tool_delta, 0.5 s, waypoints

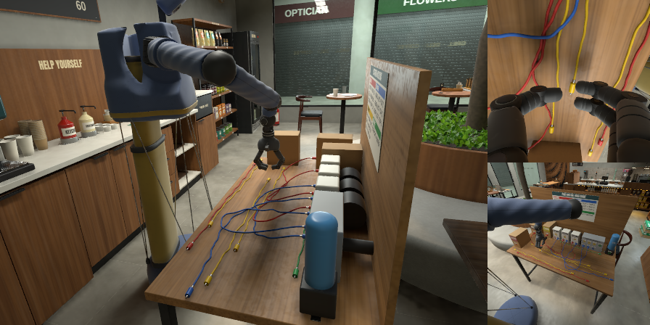R 105 554 1438, 1 100 7, -97 0 25, 19, tips 0 -22 159, 15 20 160, -15 20 160. Base. Camera 637, -2 34 94, 100 5 0

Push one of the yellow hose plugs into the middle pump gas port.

R483509537501499491501t500500500i500500500m500500500
